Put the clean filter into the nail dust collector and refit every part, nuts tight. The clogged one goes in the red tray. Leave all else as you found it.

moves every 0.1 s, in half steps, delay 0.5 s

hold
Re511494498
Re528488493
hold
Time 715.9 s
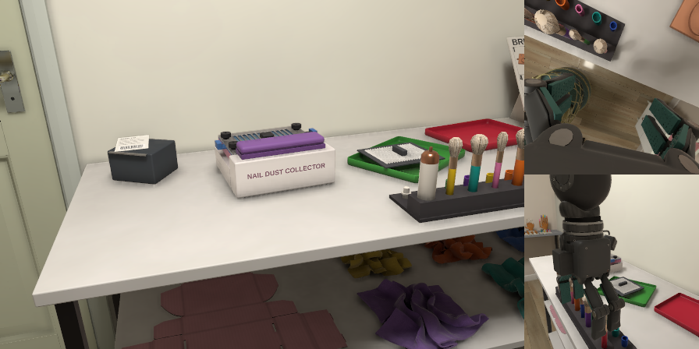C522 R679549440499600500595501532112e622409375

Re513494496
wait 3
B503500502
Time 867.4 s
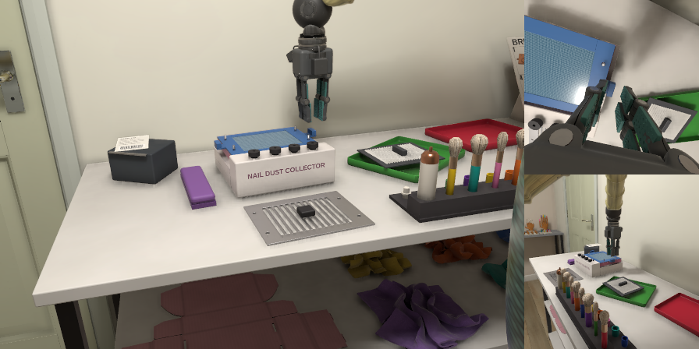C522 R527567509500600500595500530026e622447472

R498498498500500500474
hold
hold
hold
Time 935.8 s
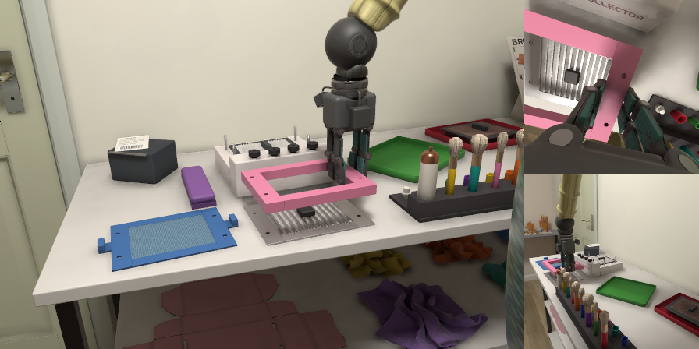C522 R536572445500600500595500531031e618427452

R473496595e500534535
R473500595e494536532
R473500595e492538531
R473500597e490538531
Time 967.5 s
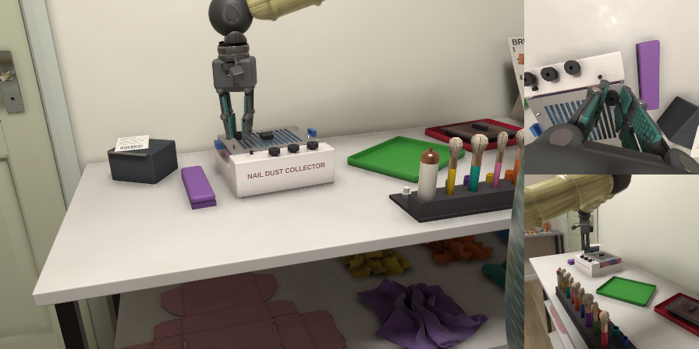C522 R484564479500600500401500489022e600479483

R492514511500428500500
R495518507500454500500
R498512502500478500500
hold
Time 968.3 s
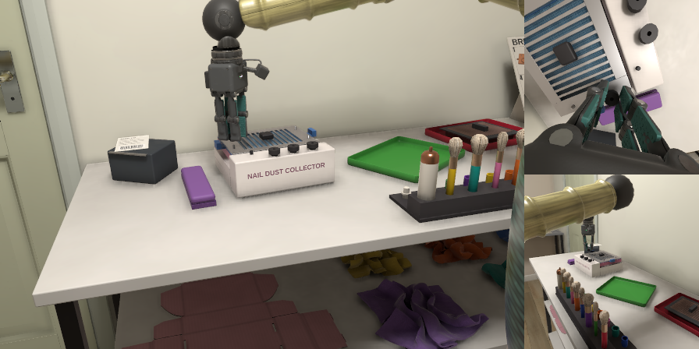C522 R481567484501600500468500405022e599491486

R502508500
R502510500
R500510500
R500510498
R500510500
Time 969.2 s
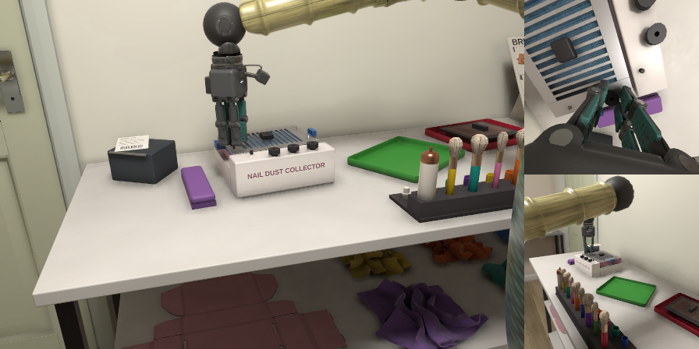C522 R481570484500600500468500405022e599492486

R500504500500564500500
R500504500500586500500e499486496
R500504500500598500500
R500504500500602500500e495476491
R500504500500602500500e495478491
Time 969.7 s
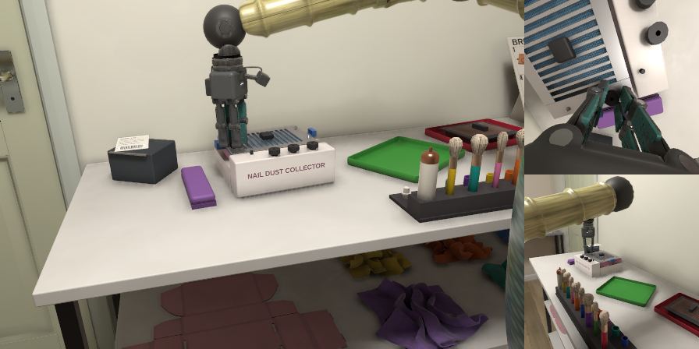C522 R481570484500600500466500406022e599492486

R500504500500602500500e494476491
R500504500500602500500e492474488
R500504500500604498500e492472486
R500504500500604498500e490474486
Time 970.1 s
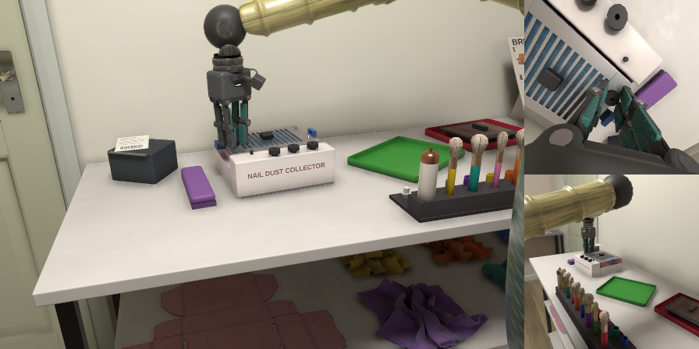C522 R481570484500600500415500448022e598487485

R500504500500604498500
R500504500500606498500e487472483
R500504500500606498500
R500504500500606498500e485466479
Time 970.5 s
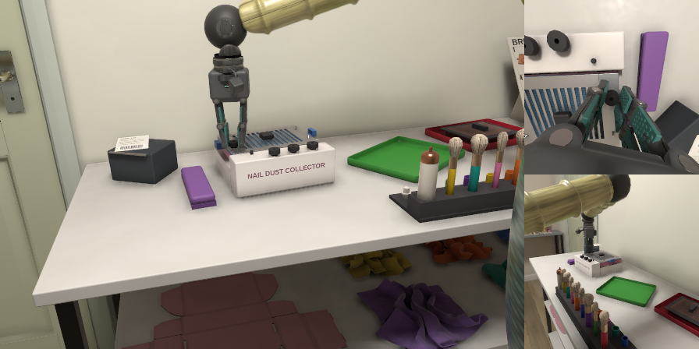C522 R481570484500600500402500522022e597481482

R500504500500608498500
R500504500500608498500e482466474
R500504500500606498500
R500502500500606498500e481466472
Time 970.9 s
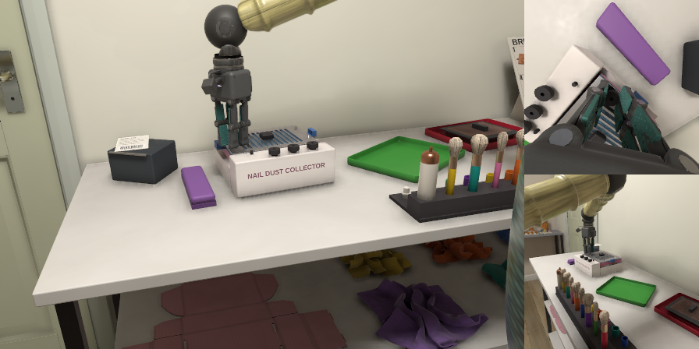C522 R481570484500600500448500585022e595474479

R500502500500606498500
R500502500500606498500e476464465
R500502500502608498500
R500502500500608498500e471464458
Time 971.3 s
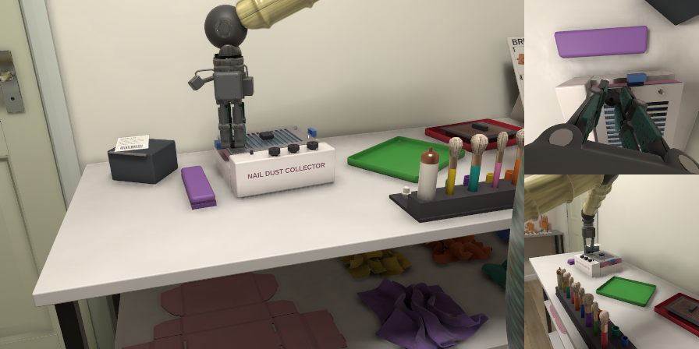C522 R481570484499600500527500596022e591467473

R500502500500606498500
R500502502500606498500e467466456
R500502500502606498500
R500502500502606498500e462470449
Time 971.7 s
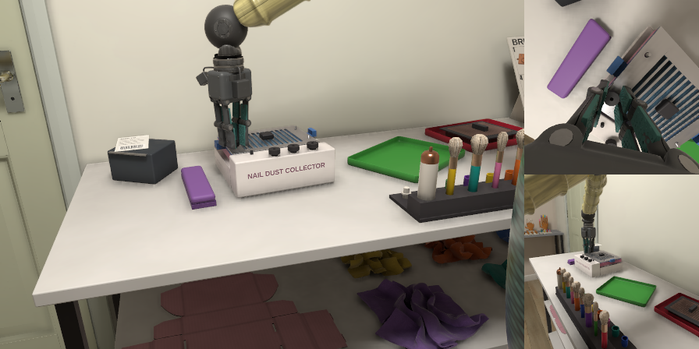C522 R481571484499600500588501547022e586458466

R500502500500606498500
R500502500500608498500
R500502500500608498500e458478442
R498502500500606498500
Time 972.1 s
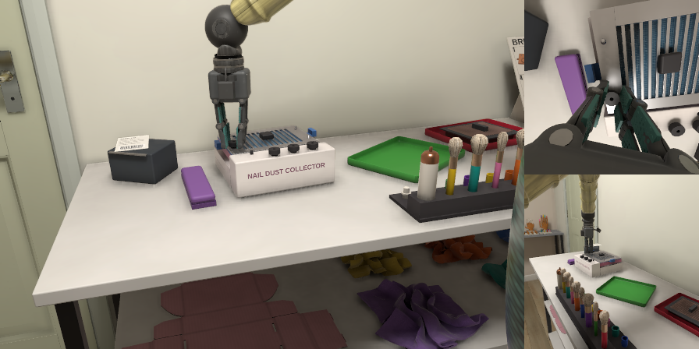C522 R481571483499600499595500468022e580451456

R500502500500596498500e461486446
R500502500502584498500
R500500500502558498500
hold
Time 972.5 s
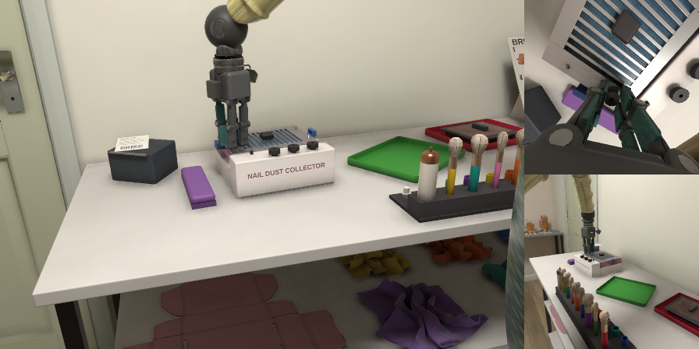C522 R481571483500600499531500405022e572445445

R500500502502504500500
hold
R500500500500500500500
hold
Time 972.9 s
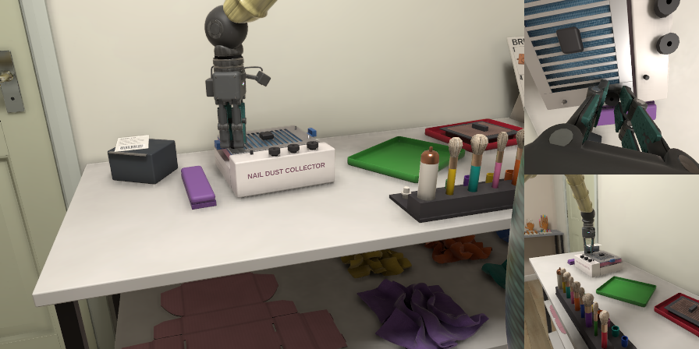C522 R481571483500600499474499403022e565443435

hold
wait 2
R500500500500500500510
hold
hold
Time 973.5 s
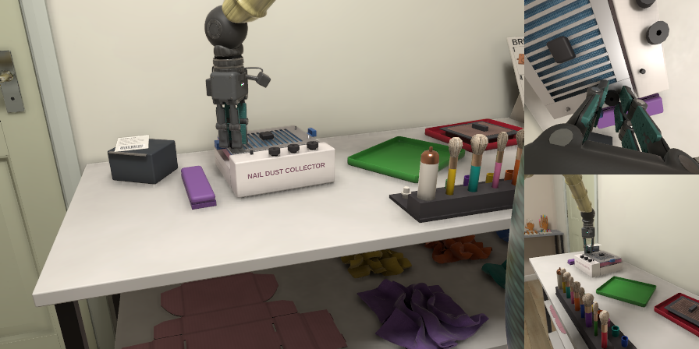C522 R481571483500600500469500405022e564443434

hold
R500500500500486500500
R500498500502456500500
R500498500502426500500e528508539
R500498500500406498500
R500498500500398498500e538518558
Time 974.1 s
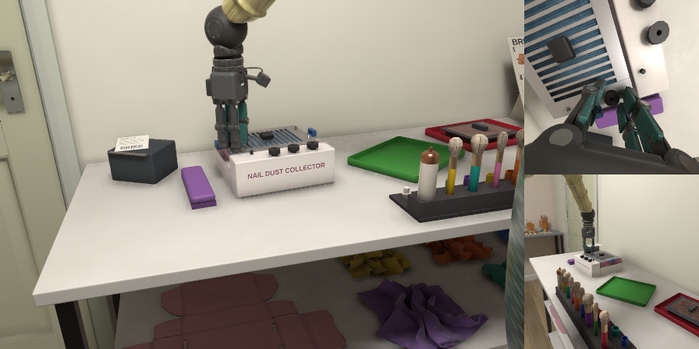C522 R481571484500600500469500405032e564443434

R498498500500394500500
R500500500498394500500
R500500500498394500500e539528556
R500500498500394500500
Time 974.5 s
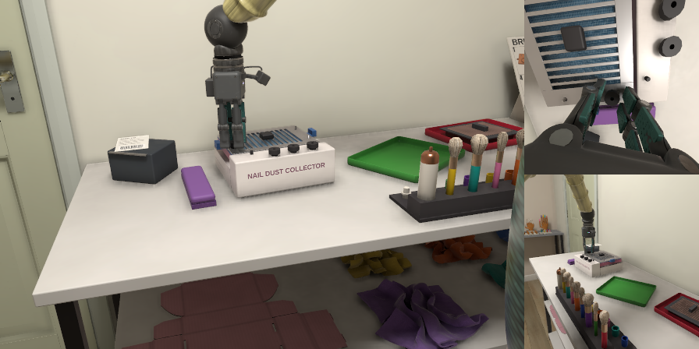C522 R481571483500600500509500400032e569444441

R500500500500394500500e536532551
R500500498500394500500
R500500500498394500500e530538546
R500500500498394500500
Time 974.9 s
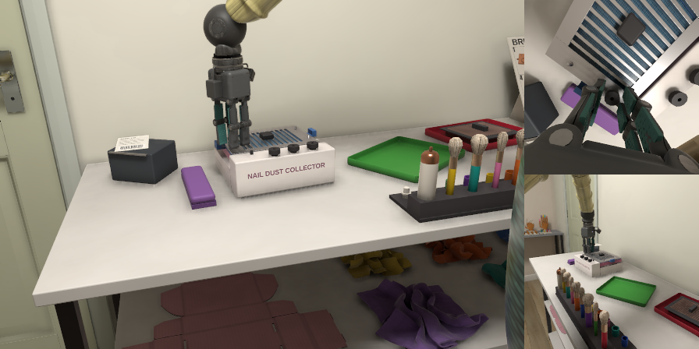C522 R481570484500600500584500446032e578449454

R500500500500394500500e526540539
R500500498500394500500
R500500498500394500500e522538534
R500500500500394500500
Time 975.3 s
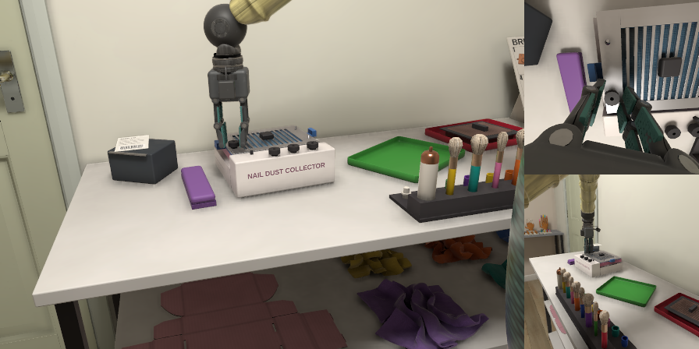C522 R481570484500600500599500514032e585457464

R500500500500394500500e519538530
R500500498500394500500
R500502500500394500500e516538525
R498500500500392500500
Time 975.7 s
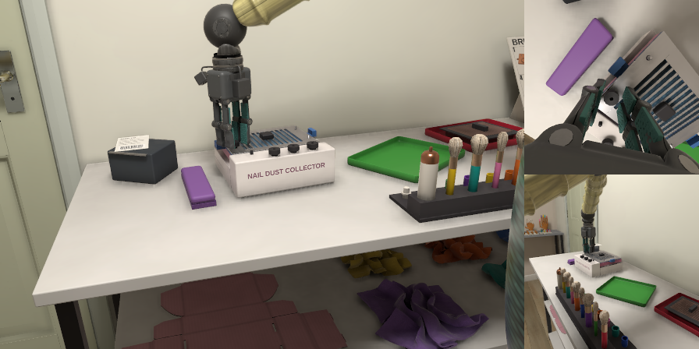C522 R481570484500600500558500582032e590465472

R500502500500392500500e511536520
R500500500500396500500
R500500498498398500500e509532516
R500498498500398500500
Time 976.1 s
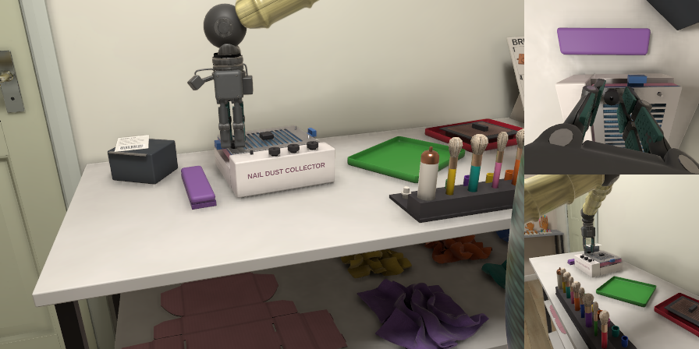C522 R481570484500600500470500595032e594473478

R500500500500398500500e510530514
R500498500500398500500
R500502500500398500500e506532513
R498500498500398500500
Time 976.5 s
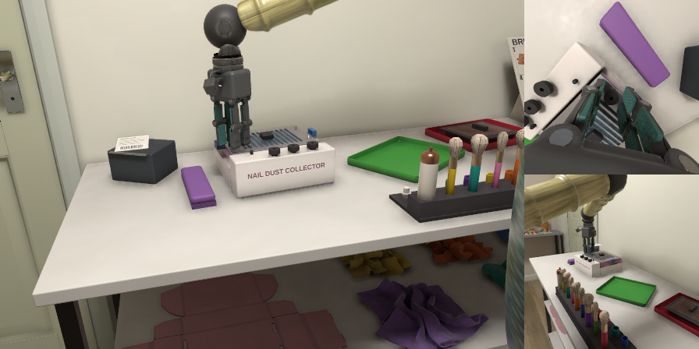C522 R481570484500600500415500553032e596480482

R500502498500398500500e505524509
R500502500500400500500
R500502500500410500500e505526509
R500502500498426500500
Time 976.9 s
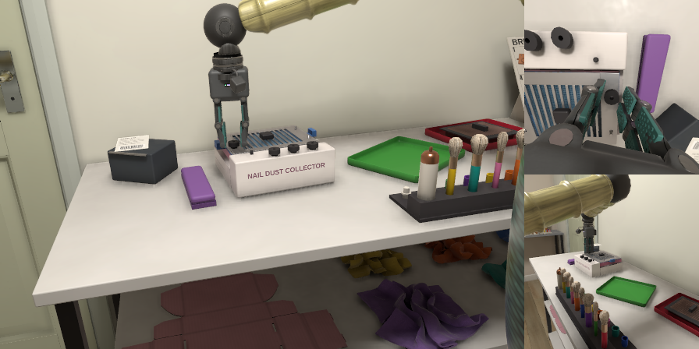C522 R481570484500600500402500478032e598486485

R500502500500458500500
R498500500500486500500
hold
R500500498500500500487
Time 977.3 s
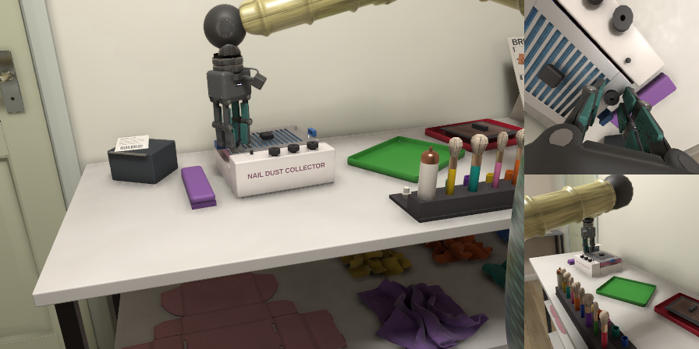C522 R481570484500600501445501417032e599492486

hold
hold
hold
R500498500500506500500
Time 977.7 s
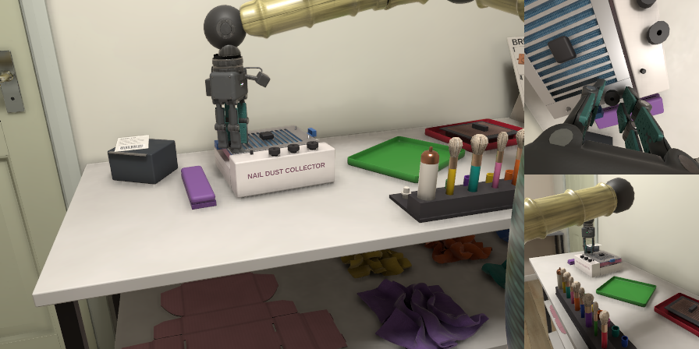C522 R481570484500600500469500405032e599493487

R500500500500532500500
R500500500500562500500e498492498
R500500500500584500500
R500500500500596500500e497480493
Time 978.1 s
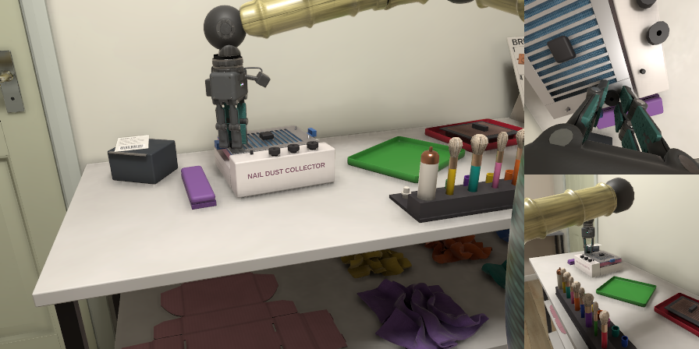C522 R481570484500600500469500405022e599493487

R500500500500600500500
R500500500500602500500e495476491
R500500500500602500500
R500500500500602500500e494474489
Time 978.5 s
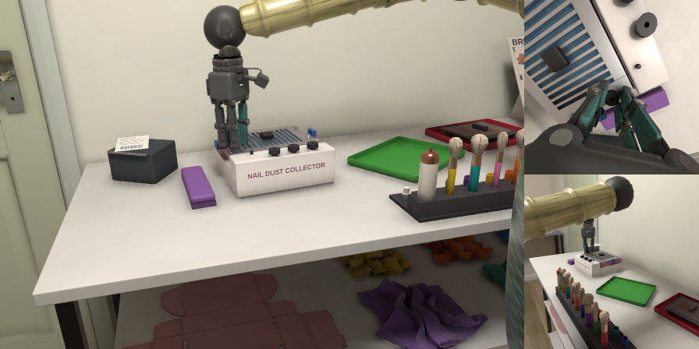C522 R481570484500600500440500420022e599490486

R500500500500602500500
R500500500500602498500e490474486
R500500500500602498500
R498500500500604498500e489472484
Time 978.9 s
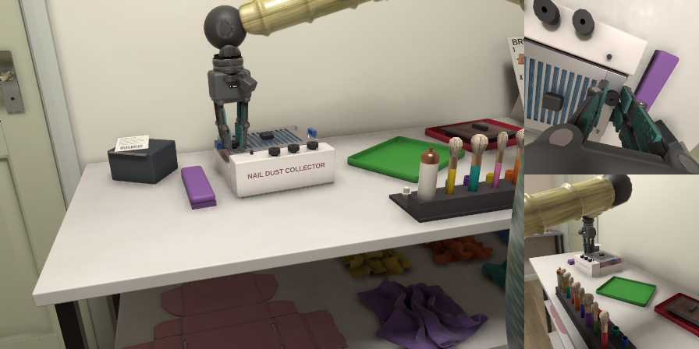C522 R481571484500600500400500494022e597485484

R498500500500606498500
R498500500500608498500e485466479
R498500500500608498500
R500500500500606500500e484466477
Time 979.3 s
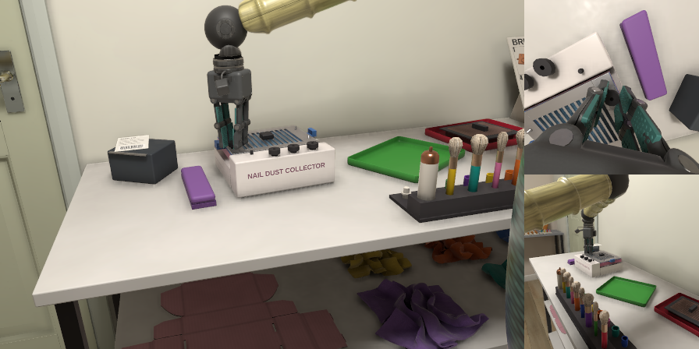C522 R481571484500600500419500558022e596478481

R500500500502606500500
R500500500500606498500e481466472
R498500500500606498500
R498500500502606498500e476462465
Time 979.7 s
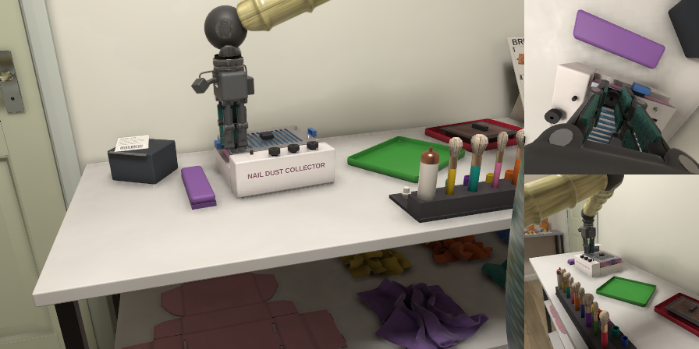C522 R481571484500600500486500599022e593471477

R498500500502608498500
R500500500500608500500e472462461
R500500500500606500500
R500500500500606498500e469466456
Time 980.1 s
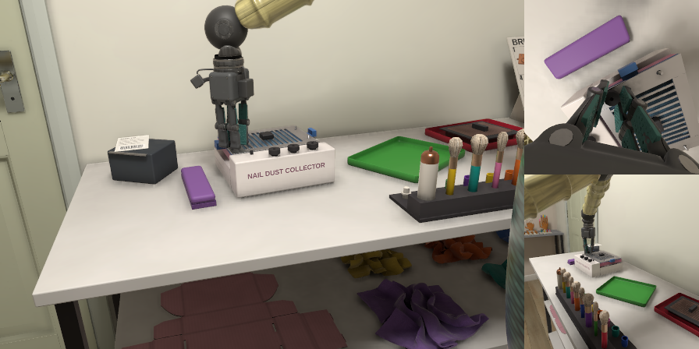C522 R481571484500600499570501571022e589463471

R498500500502606498500
R498500500502606498500e464468449
R498500500500606498500
R500500500500606500500
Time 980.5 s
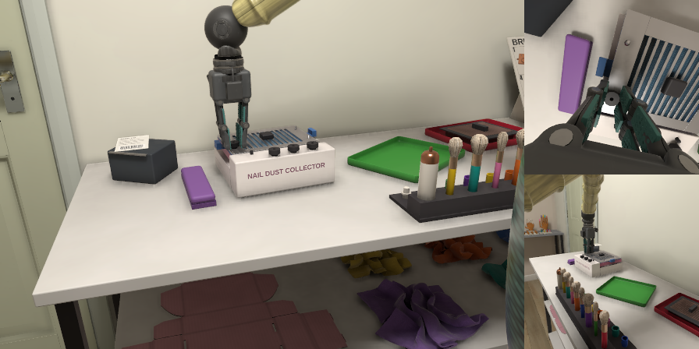C522 R481571483499600499600501498022e584455462

R500500500500606498500e462476442
R500500500500606498500
R498500500502598498500e461484444
R498500500502584498500
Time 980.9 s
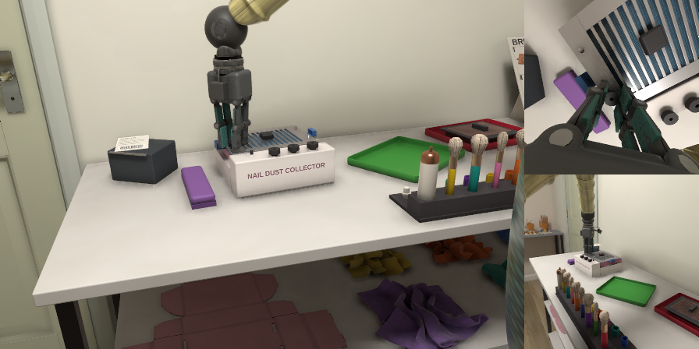C522 R481571483500600500574500433022e576448452

R498500500500556500500
R500498500502524500500
hold
R500498500500500500500
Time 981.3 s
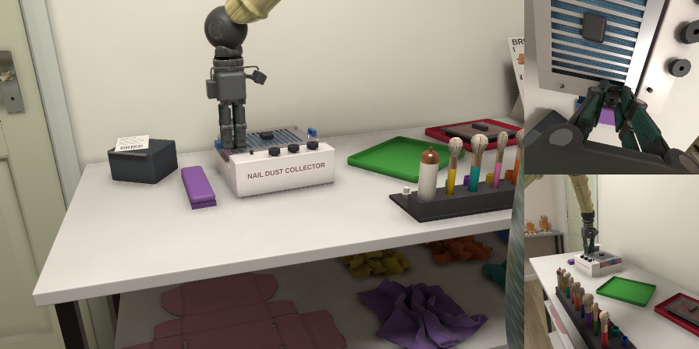C522 R481571483500600500494500400022e568444440

hold
R498498500500500500510
hold
hold
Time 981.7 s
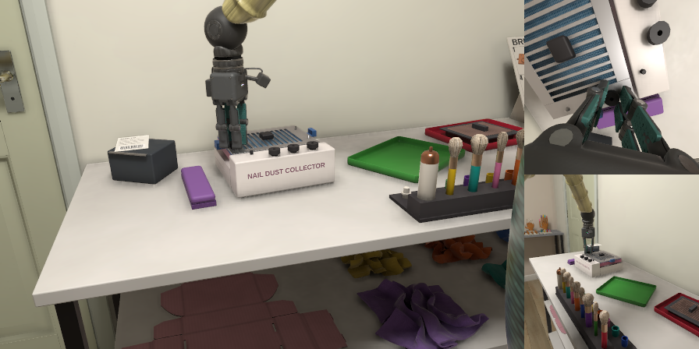C522 R481571483500600500469500405022e565443435

hold
R502502498500498500500
R502500498500480500500
R500498500500450500500
R500498500500424500500e531510544
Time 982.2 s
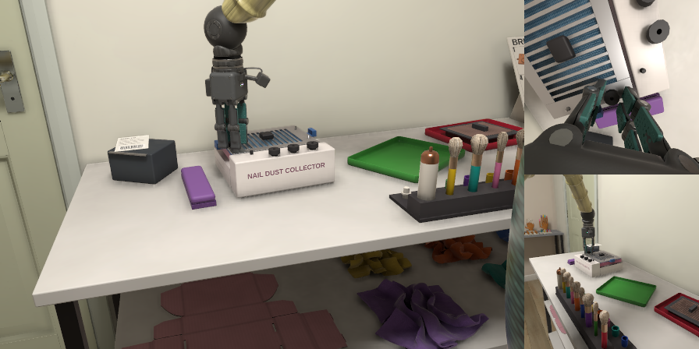C522 R481571483500600500468500405032e565443435

R500498500500408500500
R500496500500398500500e541518556
R500498500500396500500
R500500502500396500500e539526556
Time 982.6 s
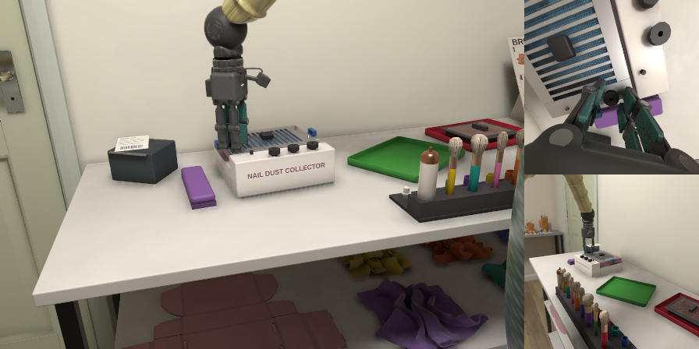C522 R481571483500600500486500401032e567443438

R500500500500396500500
R502500500500396500500e536532551
R500500498500396500500
R500500500500396500500e530536546
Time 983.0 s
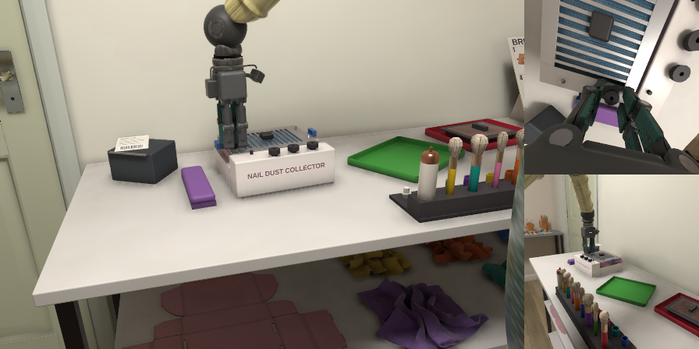C522 R481570483500600500549500413032e575447449

R500500500500396500500
R500500500500398500500e525538541
R500500498500398500500
R500500498500396500500e520540536
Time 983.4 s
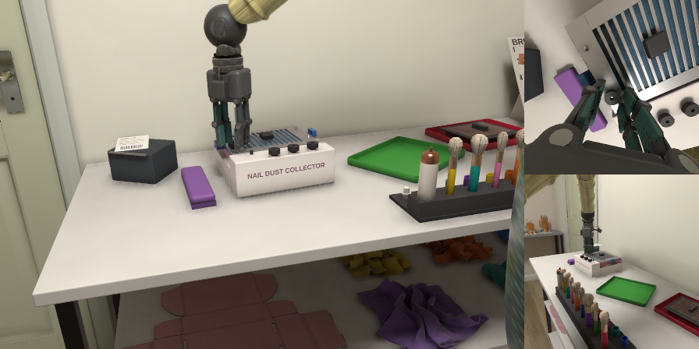C522 R481570483500600500597500475032e583454460

R498500500500396500500
R500502500500396500500e517538529
R500502498500396500500
R500502498500404500500e512534522
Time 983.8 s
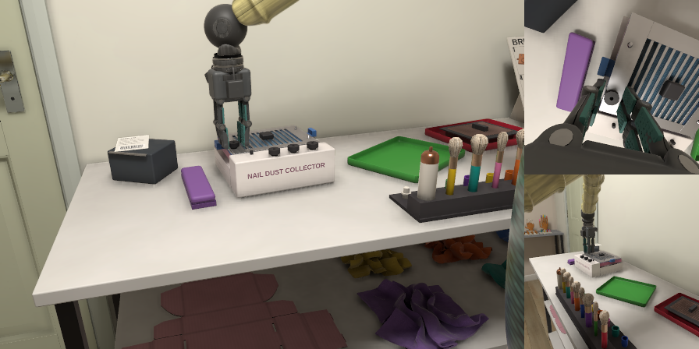C522 R481570484500600500586500551032e589461469

R500502500500418500500
R498502500500444500500
R500500498500476498500e503512507
R498500498
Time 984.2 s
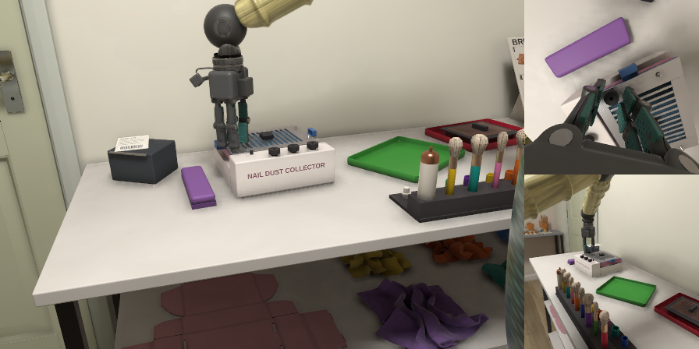C522 R481570484500600500524500597032e593469476

R496500497500500500487
hold
R500500500
hold
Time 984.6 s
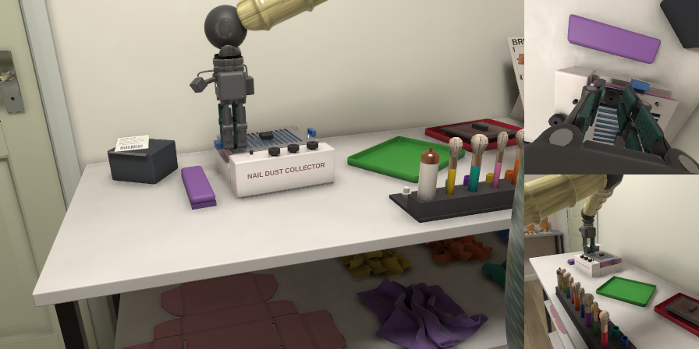C522 R481570484500600500472500596032e594474478

hold
R500500500500520500496
R500500500500548500500
R500500500500574500500e493476484
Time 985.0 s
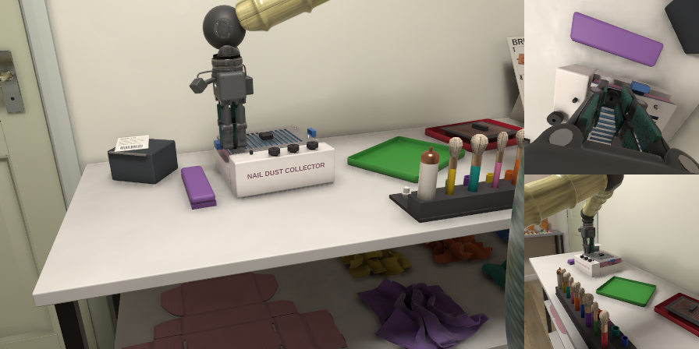C522 R481570484500600500471500596022e594474478

R500500500500592500500
R500500500500600500500e486466477
R500500500500602500500
R500500500500602500500e481464470
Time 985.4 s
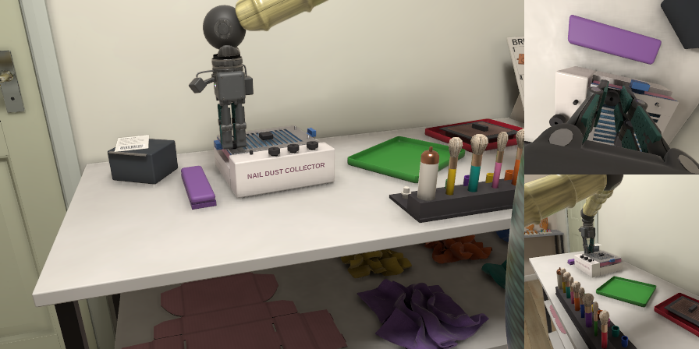C522 R481571484500600500495500600022e593472477

R500500500500602498500e479466468
R500500500500602498500
R500500500502602498500e476464463
R500500500502600498500
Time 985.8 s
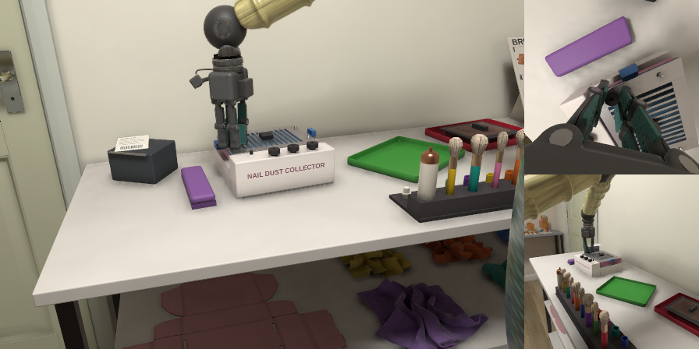C522 R481571484500600500558501582022e590465472

R500500500500600500500
R500500500500602498500e470466454
R500500500500602498500
R500500500500602498500e466472449
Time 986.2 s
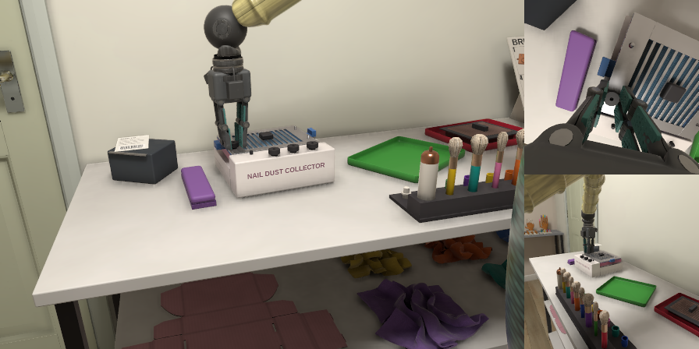C522 R481571483500600500599500517022e585458465

R500500500502602498500
R500500500502596498500e464476449
R500500500500588498500
R500500500500580500500
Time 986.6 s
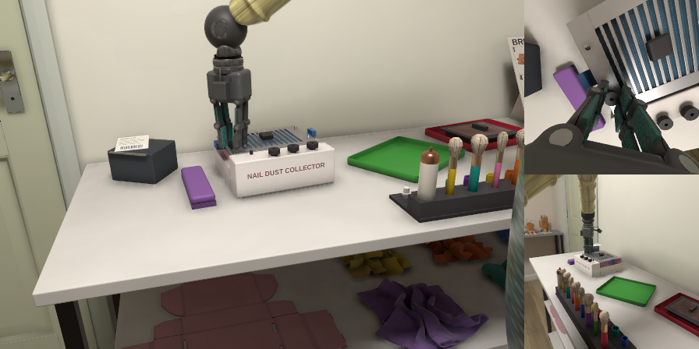C522 R481571483499600499582500443022e579450456

R500500500500574500500e471488458
R498500500502552498500
R498500500502522498500
hold
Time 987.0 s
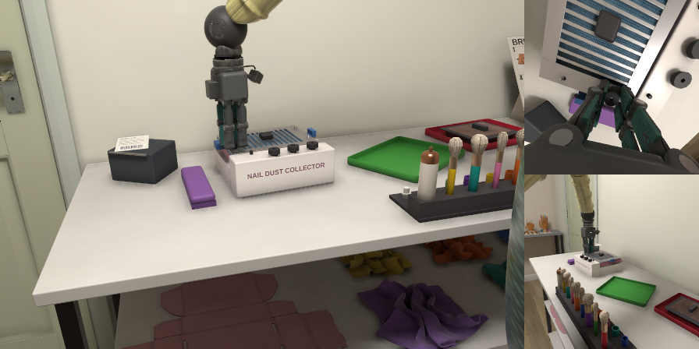C522 R481571483500600500523500403022e572445445

hold
R500500500500498500511
hold
hold
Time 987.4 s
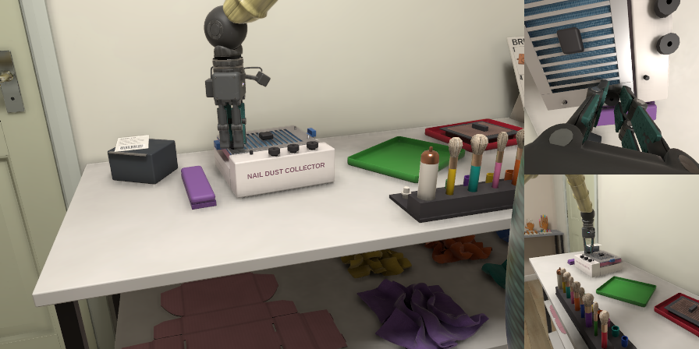C522 R481571483500600500484500401022e567444438

hold
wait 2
R500496500
R500484500
R502472498500498500500
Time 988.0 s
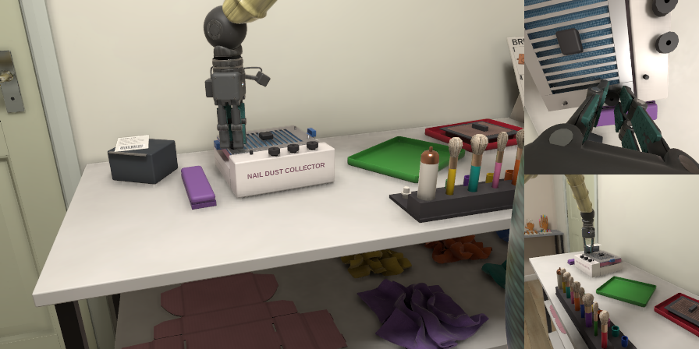C522 R481571483500600500485500401022e567444438

R509464495500486500500e526480505
R518464493500468500507e538478515
R534478490500440500500e554480528
R547492486500416500500e566486542
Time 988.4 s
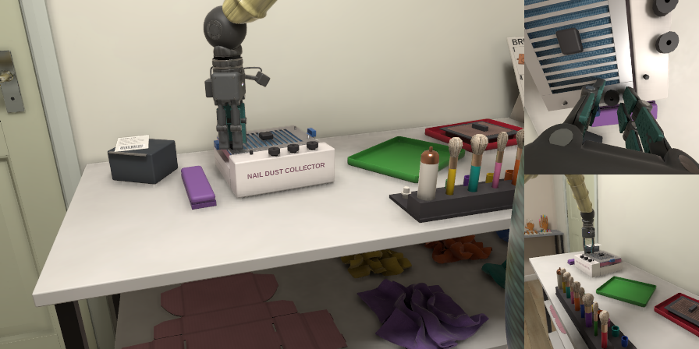C522 R481570483500600500485500401033e567443438

R554498483498406500500e572492549
R554500483498404500500e574496550
R554500483500404500500e574502552
R552500483500406500500e574506552
